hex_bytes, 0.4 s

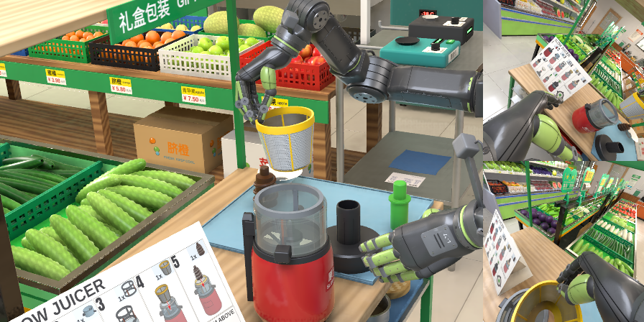R -1 510 1384, -1 93 -37, -98 7 19, 0, tips 15 42 123, 21 53 126, 4 53 124, -12 47 121, -27 49 109. L 202 559 991, -8 45 89, 91 -32 24, 96, tips 15 12 123, 21 -106 124, 4 -106 125, -13 -107 122, -28 -104 102. Base. Camera 905, -2 40 92, 100 6 0

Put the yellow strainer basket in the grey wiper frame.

A0577F9DC8147E980CFFF800800800800800800800800800800800800800800800800800800800800800000800800800800800800800800800800800800800800800800800800
